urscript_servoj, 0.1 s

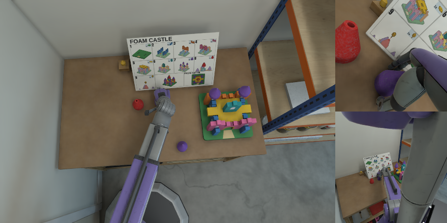R joints 43 77 124 24 -46 -41, 593 -413 838, 0 0 -100, 97 -25 0, 64, tips 15 8 122, 24 87 123, 6 87 122, -9 32 78, -18 32 71. Torso joints 680. Base. Camera 212 -282 2004, 25 -12 -96, -44 -90 0
servoj([0.7480, 1.3367, 0.124, 0.4144, -0.7976, -0.7092])
rq_move(80)
set_thumb([0.015, 0.008, 0.122])
set_index([0.024, 0.087, 0.123])
set_middle([0.006, 0.087, 0.122])
set_ring([-0.009, 0.032, 0.078])
set_little([-0.018, 0.032, 0.071])
set_torso([0.680])
set_base([0.000, 0.000, 0.0000])

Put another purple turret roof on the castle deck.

servoj([0.7481, 1.3358, 0.124, 0.4145, -0.7963, -0.7103])
set_thumb([0.015, 0.009, 0.122])
set_index([0.024, 0.085, 0.123])
set_middle([0.006, 0.086, 0.123])
set_base([0.000, 0.000, -0.0001])
